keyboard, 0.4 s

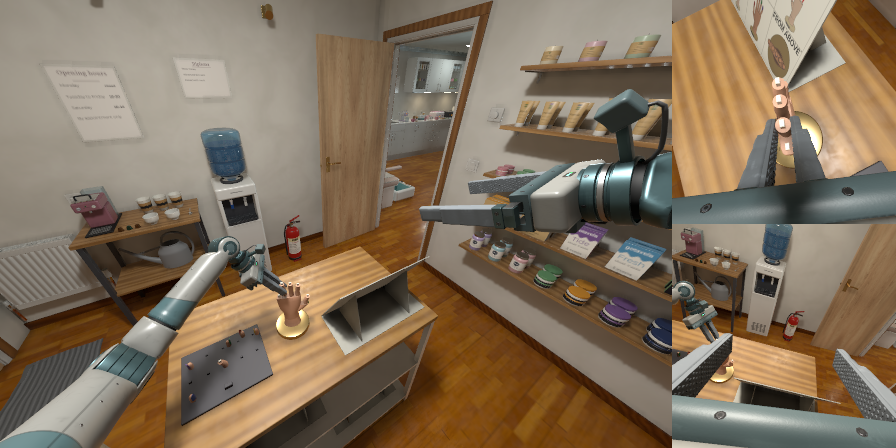R 211 170 367, -46 41 79, 83 -12 54, 128. L -195 624 577, 54 83 15, 19 5 -98, 17. Base. Camera 840, 0 52 86, 100 0 0

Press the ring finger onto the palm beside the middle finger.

L> d2 f9 w1 x17
